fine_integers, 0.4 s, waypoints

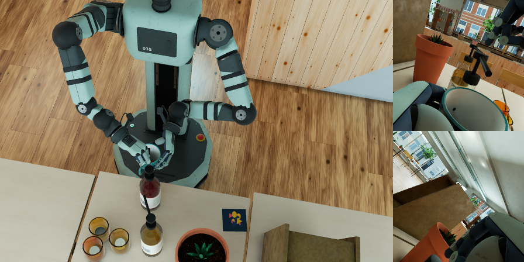R 568 64 294, 29 49 -82, 42 70 58, 0, tips 18 37 67, 15 38 104, 5 37 63, -8 34 56. L 484 51 187, 61 -71 -36, -76 -65 2, 75, tips 12 8 104, 17 -82 106, 3 -78 106, -10 -77 103. Camera 1346 271 1715, -55 -4 -83, -17 98 6
56769,6400,29408,7556,27504,8704,0,1793,3684,6749,1520,3760,10369,511,3692,6252,-848,3406,5567,48403,5128,18685,20512,-9235,14028,7545,1204,768,10406,1690,-8242,10609,297,-7832,10574,-1042,-7725,10260

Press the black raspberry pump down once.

57075,6303,26926,7407,27545,8606,0,1815,3714,6770,1485,3879,10378,513,3691,6242,-850,3406,5558,48416,5136,18756,20504,-9232,14036,6004,1210,-1068,10721,1699,-7825,10705,332,-6787,10428,-1003,-7449,10273
